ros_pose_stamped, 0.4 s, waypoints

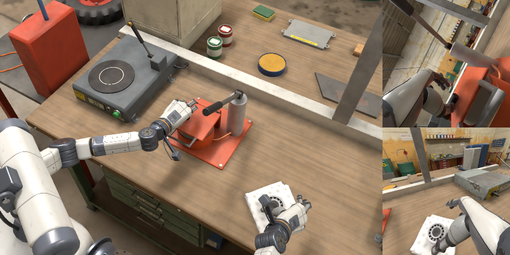R 514 -407 140, 51 43 -75, 72 -69 9, 96, tips 15 -13 123, 24 105 125, 6 106 126, -10 40 66, -22 39 60. L 668 30 144, 70 23 -67, -70 40 -59, 40, tips 14 -18 125, 24 -73 125, 6 -73 125, -10 -40 66, -21 -39 59. Camera -48 -449 1188, 51 33 -80, 52 -85 -2
right_pose: {position: {x: 0.5136, y: -0.4073, z: 0.1396}, orientation: {x: -0.854, y: -0.379, z: -0.341, w: 0.101}}
right_gripper: {position: 0.0960}
right_thumb: {thumb_x: 0.0152, thumb_y: -0.0126, thumb_z: 0.1228}
right_index: {index_x: 0.0240, index_y: 0.1047, index_z: 0.1247}
right_middle: {middle_x: 0.0064, middle_y: 0.1064, middle_z: 0.1255}
right_ring: {ring_x: -0.0102, ring_y: 0.0399, ring_z: 0.0660}
right_little: {little_x: -0.0216, little_y: 0.0387, little_z: 0.0597}
left_pose: {position: {x: 0.6678, y: 0.0302, z: 0.1439}, orientation: {x: -0.535, y: 0.742, z: -0.123, w: 0.384}}
left_gripper: {position: 0.0400}
left_thumb: {thumb_x: 0.0142, thumb_y: -0.0182, thumb_z: 0.1247}
left_index: {index_x: 0.0236, index_y: -0.0733, index_z: 0.1254}
left_middle: {middle_x: 0.0061, middle_y: -0.0732, middle_z: 0.1253}
left_ring: {ring_x: -0.0100, ring_y: -0.0397, ring_z: 0.0660}
left_little: {little_x: -0.0214, little_y: -0.0388, little_z: 0.0592}

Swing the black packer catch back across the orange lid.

right_pose: {position: {x: 0.5138, y: -0.4072, z: 0.1394}, orientation: {x: -0.854, y: -0.379, z: -0.341, w: 0.101}}
right_thumb: {thumb_x: 0.0151, thumb_y: -0.0128, thumb_z: 0.1233}
right_index: {index_x: 0.0240, index_y: 0.1056, index_z: 0.1244}
right_middle: {middle_x: 0.0062, middle_y: 0.1059, middle_z: 0.1255}
right_ring: {ring_x: -0.0102, ring_y: 0.0399, ring_z: 0.0659}
right_little: {little_x: -0.0213, little_y: 0.0387, little_z: 0.0597}
left_pose: {position: {x: 0.6829, y: 0.0246, z: 0.1442}, orientation: {x: -0.541, y: 0.737, z: -0.122, w: 0.386}}
left_gripper: {position: 0.0263}
left_thumb: {thumb_x: 0.0181, thumb_y: -0.0236, thumb_z: 0.1238}
left_index: {index_x: 0.0236, index_y: -0.0734, index_z: 0.1254}
left_middle: {middle_x: 0.0061, middle_y: -0.0738, middle_z: 0.1253}
left_ring: {ring_x: -0.0101, ring_y: -0.0400, ring_z: 0.0655}
left_little: {little_x: -0.0204, little_y: -0.0385, little_z: 0.0590}
